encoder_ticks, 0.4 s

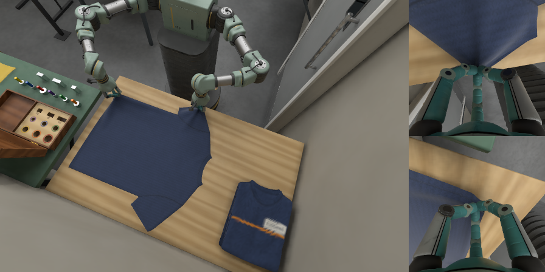R joints 97 36 -102 79 -114 100 25, 583 -250 845, 0 0 -100, -97 25 0, 0, tips 0 -6 142, 7 2 143, -8 1 142. L joints 94 49 -94 110 -122 106 -46, 470 246 847, 0 0 -100, 30 -96 0, 0, tips 0 9 143, 7 -3 143, -7 -3 142. Torso joints 255. Base. Camera 956 416 1822, -32 -8 -94, -36 93 4
3155,2463,883,2945,755,3184,2336,0,0,-6,142,7,2,143,-8,1,142,3116,2606,976,3296,660,3257,1524,0,0,9,143,7,-3,143,-7,-3,142,255,0,0,2048

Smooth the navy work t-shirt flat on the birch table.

3160,2486,885,2998,749,3185,2366,18,0,10,131,-19,-10,122,19,-10,122,3122,2617,978,3326,666,3270,1537,17,0,-10,131,-18,10,122,18,10,122,255,0,0,2048
